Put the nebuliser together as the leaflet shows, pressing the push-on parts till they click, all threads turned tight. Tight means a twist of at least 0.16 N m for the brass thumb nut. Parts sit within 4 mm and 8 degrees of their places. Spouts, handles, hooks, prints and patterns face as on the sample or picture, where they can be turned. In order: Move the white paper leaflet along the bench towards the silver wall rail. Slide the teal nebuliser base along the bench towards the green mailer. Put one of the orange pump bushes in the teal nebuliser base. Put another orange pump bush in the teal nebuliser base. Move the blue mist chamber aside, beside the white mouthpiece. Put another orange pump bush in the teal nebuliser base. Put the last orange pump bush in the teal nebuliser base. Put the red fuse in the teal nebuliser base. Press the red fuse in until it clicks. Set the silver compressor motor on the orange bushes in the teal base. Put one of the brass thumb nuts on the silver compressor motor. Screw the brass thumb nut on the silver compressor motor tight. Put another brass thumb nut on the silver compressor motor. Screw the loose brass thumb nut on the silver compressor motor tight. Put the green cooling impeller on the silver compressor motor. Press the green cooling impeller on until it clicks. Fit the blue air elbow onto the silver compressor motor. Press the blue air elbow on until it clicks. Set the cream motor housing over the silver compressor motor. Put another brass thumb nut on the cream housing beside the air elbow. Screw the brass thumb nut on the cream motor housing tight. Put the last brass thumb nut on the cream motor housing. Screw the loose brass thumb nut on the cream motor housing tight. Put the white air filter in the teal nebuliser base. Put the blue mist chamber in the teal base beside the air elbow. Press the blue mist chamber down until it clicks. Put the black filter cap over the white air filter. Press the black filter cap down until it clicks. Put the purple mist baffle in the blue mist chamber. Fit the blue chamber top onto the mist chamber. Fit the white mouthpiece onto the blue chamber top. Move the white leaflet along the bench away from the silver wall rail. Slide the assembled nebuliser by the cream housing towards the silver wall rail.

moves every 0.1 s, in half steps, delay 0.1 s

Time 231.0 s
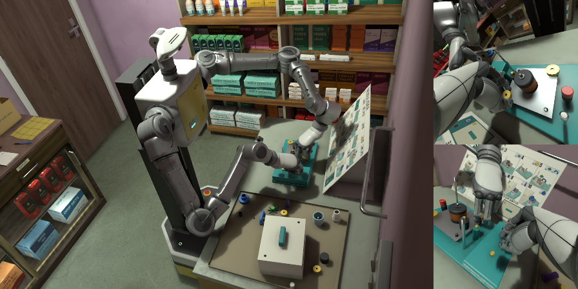C541 R533780513515596526598489485005t517541634i526561636m507562635r489543571e438771452 L551783536500600499593500536017t516465634i525432635m507431635r489456565e548712623

Rt500498500 L497498497502580499500t500494498i500502499m500502499r500500499
Lt500499500i500499500m500499500r500501502
L497500499502482499500t500499499
Rt500498501 L498500501502434499500t500500499i500498500m500498500e504494558
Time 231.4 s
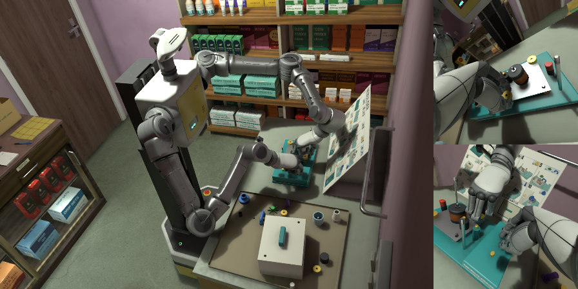C541 R533780513515595526598489486005t517540634i526561636m507561635r489543571e438771452 L551783535500600499600500493019t516466634i526432635m507431635r489456563e548712608

L499500503501404502500i500498500m500498500
L501500502501394502500t500500499i500498500m500498500
L501500502500394500500t500501500e495482602
L501500502500394500500
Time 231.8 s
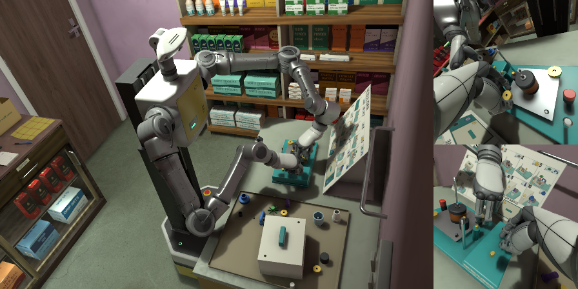C541 R533780513515595526598489485005t517540634i526561636m507562635r489543571e438771452 L551783535500600500588499547022t516468633i526430635m507428635r489457565e549711623

Rm500513507 L501500502498398501500
Rt499497501 L501500502498406501500t500502500i500499500r500500503
L497498499498420501500t500500501i500498501m500501501r500500506
Rt499497500 L497498497496454500500t500497501m500504501e492508531
